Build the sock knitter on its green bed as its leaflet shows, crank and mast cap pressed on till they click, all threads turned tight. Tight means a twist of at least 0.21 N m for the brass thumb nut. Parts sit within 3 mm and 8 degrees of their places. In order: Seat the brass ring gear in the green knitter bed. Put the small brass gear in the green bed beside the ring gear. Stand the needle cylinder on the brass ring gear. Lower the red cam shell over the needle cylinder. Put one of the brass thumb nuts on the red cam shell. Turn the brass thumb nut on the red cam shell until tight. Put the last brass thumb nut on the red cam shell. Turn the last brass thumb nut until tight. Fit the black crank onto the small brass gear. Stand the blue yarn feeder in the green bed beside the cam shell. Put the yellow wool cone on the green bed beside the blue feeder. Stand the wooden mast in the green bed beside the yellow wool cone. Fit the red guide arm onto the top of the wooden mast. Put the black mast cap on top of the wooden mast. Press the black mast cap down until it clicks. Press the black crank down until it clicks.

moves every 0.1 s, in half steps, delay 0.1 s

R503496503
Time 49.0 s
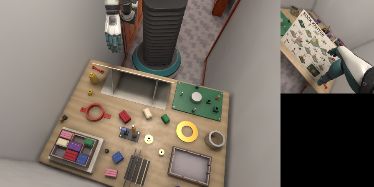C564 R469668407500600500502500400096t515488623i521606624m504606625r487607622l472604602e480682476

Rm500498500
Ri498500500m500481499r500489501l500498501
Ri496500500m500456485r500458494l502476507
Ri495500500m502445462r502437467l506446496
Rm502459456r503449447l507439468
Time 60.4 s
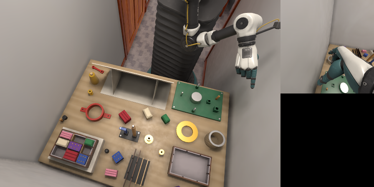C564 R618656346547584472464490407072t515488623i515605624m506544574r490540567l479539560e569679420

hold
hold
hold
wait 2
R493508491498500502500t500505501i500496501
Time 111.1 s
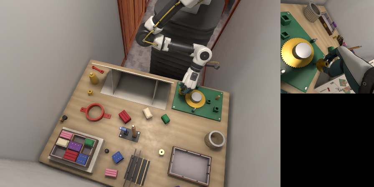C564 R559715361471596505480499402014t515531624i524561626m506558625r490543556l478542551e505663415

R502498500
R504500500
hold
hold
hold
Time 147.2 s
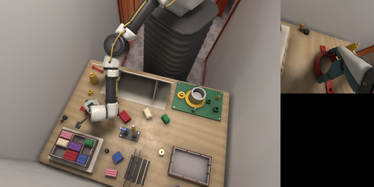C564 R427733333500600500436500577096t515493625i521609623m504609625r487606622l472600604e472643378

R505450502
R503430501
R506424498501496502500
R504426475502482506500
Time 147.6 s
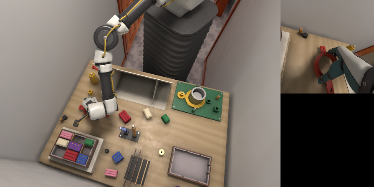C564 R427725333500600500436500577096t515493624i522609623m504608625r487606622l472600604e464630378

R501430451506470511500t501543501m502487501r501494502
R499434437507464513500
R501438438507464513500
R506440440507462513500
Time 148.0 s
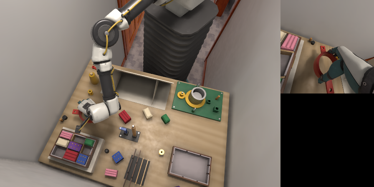C564 R426711320491600503420491559096t515493624i522609623m504608625r487606622l472600604e465616369

R511440443507464513500
R517438445507464514500
R519438446509464514500
R524438449509464514500
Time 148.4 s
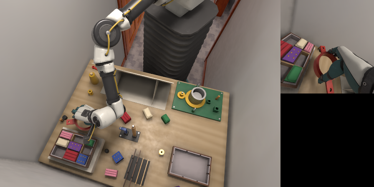C564 R428702309482598504410482539096t515493624i522609623m504608625r487606622l472600604e466614367

R529440451511464513500t501544501i497476505m501487501e505506496
R534440452511464513500e504510499
R538442457513464512500e504512499
R542444462515464512500e505508496
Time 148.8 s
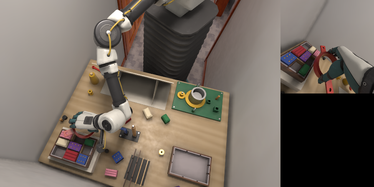C564 R433691298472596506405471513096t515493624i521608623m504608625r487605622l472600604e468614366

R547444464515464512500e505514496
R550448467516466509500e504520501
R551450471516466509500e506526500
R557456475518466508500e507532502
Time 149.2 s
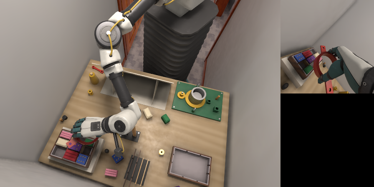C564 R443680289462592509409464482096t515493624i521608623m504608625r487605622l472600604e469617365

R558460479520466508500e509534501
R562464482521466505500
R563468486521466505500
R564472490521468505500
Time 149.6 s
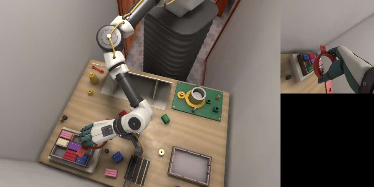C564 R453674284456589512416464459096t516493624i521608623m504608625r487605622l472600604e470621365

R564478494522468503500
R564482496524468502500
R561484499524468502500
R563490503523468500500
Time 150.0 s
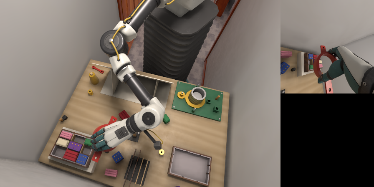C564 R468670283450585516431472433096t516493624i521608623m504608625r487605622l472600604e474629365

R561492506523468500500
R562496508523468498500
R560498508523468498500
R559500511523468498500t499544501i497477505m501488501r502494501
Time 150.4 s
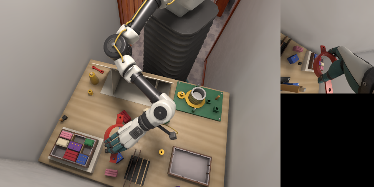C564 R480670283446583518449485416096t516493625i521608623m504608625r487605622l472600604e476633365

R558502513523468498500
R556504514523468498500
R556506514524468496500
R557508516524468496500
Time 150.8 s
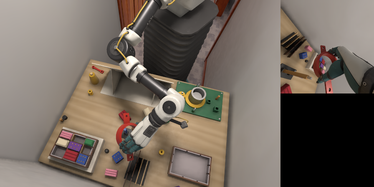C564 R490671285444580518467498406096t516493625i521608623m504608625r487605622l472600604e478637366

R550506516520470497500t498544500i498477505r502493501
R532502512512482498500
R513498506
R503496501500500500500
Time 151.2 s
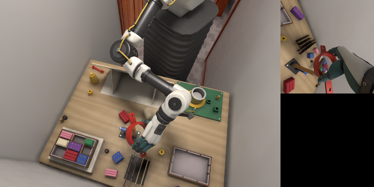C564 R498673288442580518483510402096t516494625i521609623m504609625r487606622l472600604e481640366

hold
R501494502
hold
hold
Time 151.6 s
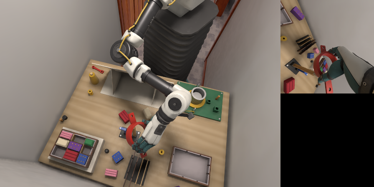C564 R498673288442580518483510402096t516494625i521609623m504609625r487606622l472600604e481641366

hold
Rt497543500m502487501r502491502
R501498502
hold
R501498502
hold
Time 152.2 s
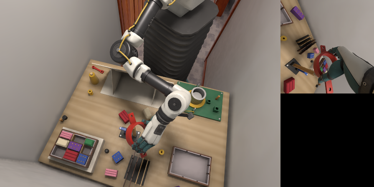C564 R498674288442580518483510402096t515494625i521609623m504609624r488606622l472600604e481641366

R501496502
hold
R510498505503494501500
R530502513510480499500
R547508519518470496500
R555510523522466496500
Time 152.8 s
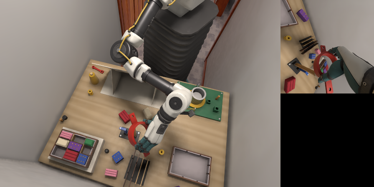C564 R501675289441579517492515401096t515494625i521609623m504609624r488606622l472600604e481641367

R556512525522466496500
R553512524520466495500
R550514527520466495500
R550514527520466495500
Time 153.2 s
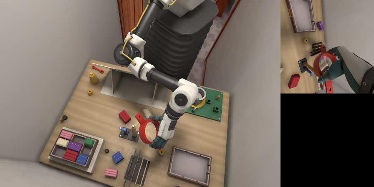C564 R512678293440578514516530406096t515494625i521609623m504609624r488606622l472600604e484646368

R551512529517466494500
R551512531517466494500
R550512533517466494500
R549512531517466494500
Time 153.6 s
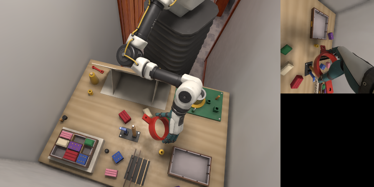C564 R522682299440579510539540417096t515494625i521609623m504609624r488606622l472600604e486649369

R550514533517464494500
R548514534516464492500
R547514536516466492500t499543501m501488501r502489502
R545512537516466492500
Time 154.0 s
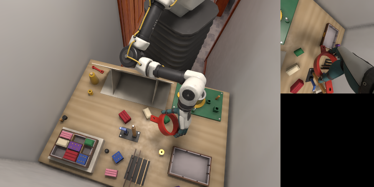C564 R531686305442581504561546435096t514494625i521609623m504609624r488606622l472600604e489653371

R548512538516466490500
R546510539514464491500
R547512543513464489500
R545512543513464489500
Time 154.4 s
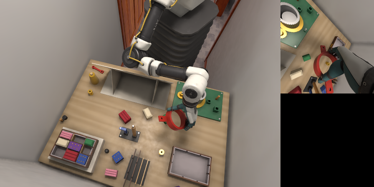C564 R541689313447585499577548458096t514493625i521609623m504609624r488606622l472600604e492657373

R545510543515466488500
R545510543515466488500
R545508543512466487500t500544501
R544508546512466487500
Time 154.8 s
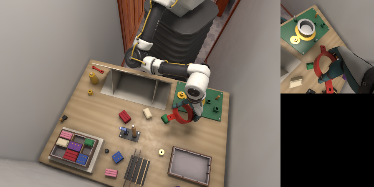C564 R551693322456590494589543487096t514493625i521609623m504609624r488606622l472600604e495661376

R543508548512464485500
R543506548512466485500
R541506549512466485500
R541504549511466483500
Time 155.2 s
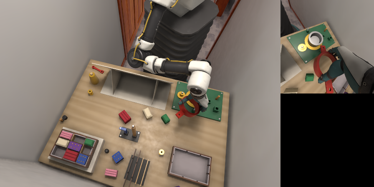C564 R559695331465594493593535510096t515493625i521609623m504609624r488606622l472600604e497664379

R541504549511466483500
R539504550511468483500
R540504552512468481500
R536504553512468481500
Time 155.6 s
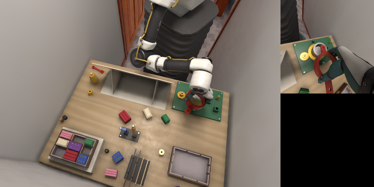C564 R567697341479597493591522535096t515493625i521609623m504609624r488606622l472600604e500667382

R536504553510468480500t501544500i497477505m501489500r502489503
R536504553510470480500
R532510548510474481500
R524518536508480487500
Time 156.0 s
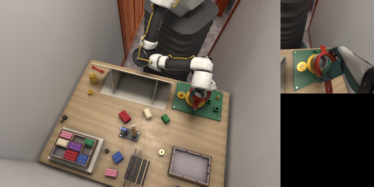C564 R575698352494600498583506556096t516494625i521609623m504609624r487606622l472600604e503670386

R514526522505488490500
R508530510502494495500
R501524504
R501512502
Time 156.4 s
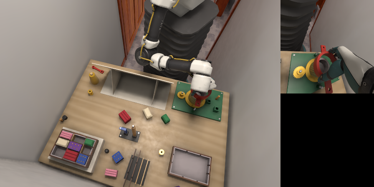C564 R578705356500600501578500562096t516494625i521609623m504609623r487606623l472600604e505673390

Rt498543500
R503496501
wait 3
R502496499
hold
hold
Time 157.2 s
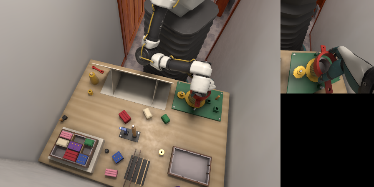C564 R578706355500600501578500562096t516494625i521609623m504609623r487606623l472600604e506674391

hold
R501498502497498499500
R500500500496494499500t497543500r503488502
R501502502496494499500
R503506501496496499500
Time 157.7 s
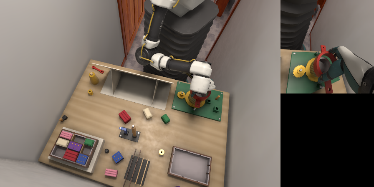C564 R578706355500600499577500564096t516494625i521609623m504609623r487606622l472600604e506674391

R501510502
R501512502
R501510502
R503508501
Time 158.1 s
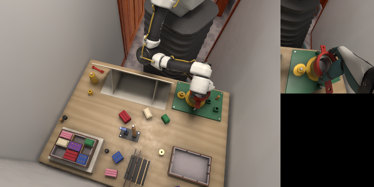C564 R578709355500600498576501565096t515494625i521609623m504609623r487606622l472600604e507675393

R503504501
hold
hold
hold
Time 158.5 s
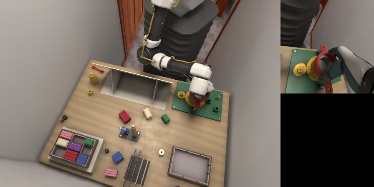C564 R578711355500600498576501565096t515494625i521609623m504609623r487606622l472600604e508675394

R501504502
R501512502
R501516502502500499500
R501514502
R501508502
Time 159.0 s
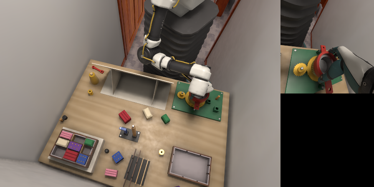C564 R578714355501600498576501565096t515494625i521609623m504609623r487606622l472600604e508676395

hold
hold
R501496502
R501498502
R501504502
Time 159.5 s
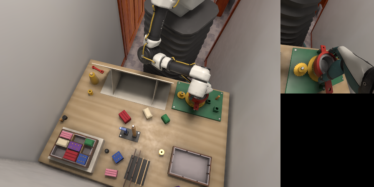C564 R578715355501600498576500565096t515494625i521609623m504609623r487606622l472600604e509676395

R501508502500502500500
R503510501
R503510501
hold
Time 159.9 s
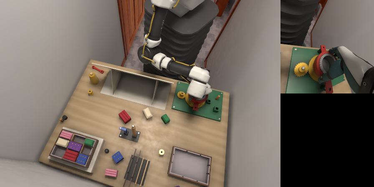C564 R577717355501600499576500564096t515494625i521609623m504609623r487606622l472600604e509676396

hold
hold
R501508502
R501520502
R501522502
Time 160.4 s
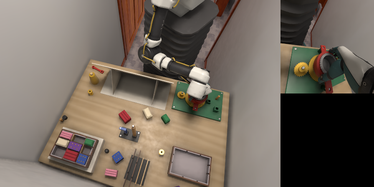C564 R578719355501600498576500564096t515494625i521609623m504609623r487606622l472600604e510677397

R503514501498500501500
hold
hold
R500496500
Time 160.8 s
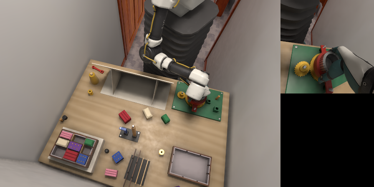C564 R578723355500600498576501564096t515494625i521609623m504609623r487606622l472600604e511677398

hold
R501498502t497532502i499483505m500491501r502491502l501499501
Rt499511502i500494502m500497501r501497501l500500501
Rt500499499i500501499m500501499r500501499l500501499
Rt500497499i500503498m500503498r500503498l499504497
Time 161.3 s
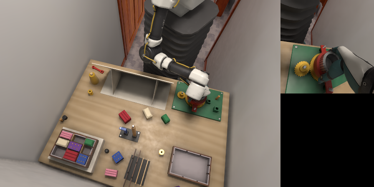C564 R578723355500600498577501564096t515493624i521610622m504610624r487606622l472600605e511677398

Rt500496499i499505497m500505497r500505497l500505497
Rt500486493i500509494m500510494r500510494l500511493
Rt500487494i500504497m500505497r500507496l500508495
Ri500500499m500499500l500507496
